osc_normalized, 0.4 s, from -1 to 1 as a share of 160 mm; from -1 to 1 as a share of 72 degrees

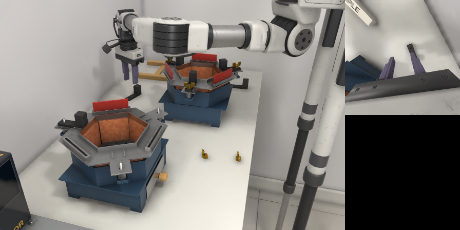R 778 -63 882, 0 0 -100, 88 -48 0, 42. Base. Camera 306 975 1369, 25 -83 -50, -96 -28 0

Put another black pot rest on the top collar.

[0.040, -0.364, -0.201, -0.002, 0.001, 0.117, 0.23, 0.000, 0.000, 0.000]
